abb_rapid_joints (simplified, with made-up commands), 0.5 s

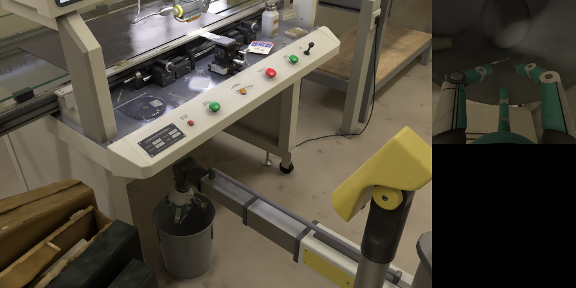R joints -43 174 173 2 -77 -70, 662 580 258, 15 18 -97, -40 91 11, 50, tips 0 -33 147, 29 17 147, -28 17 147. Torso joints 18. Camera -555 480 1432, 82 -4 -58, -6 -100 -3
MoveAbsJ [-42.9,173.6,173.0,1.7,-76.7,-70.3], v10, fine, tool0;
g_MoveTo 50.0;
Set_thumb [0.0,-32.8,146.7];
Set_index [28.7,16.7,147.0];
Set_middle [-28.5,16.7,146.9];
Set_torso [17.6];

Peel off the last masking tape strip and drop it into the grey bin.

MoveAbsJ [-42.9,163.6,162.9,1.2,-82.0,-70.4], v100, fine, tool0;
Set_thumb [0.0,-33.3,147.1];
Set_index [28.8,16.9,147.0];
Set_middle [-28.5,16.8,146.9];
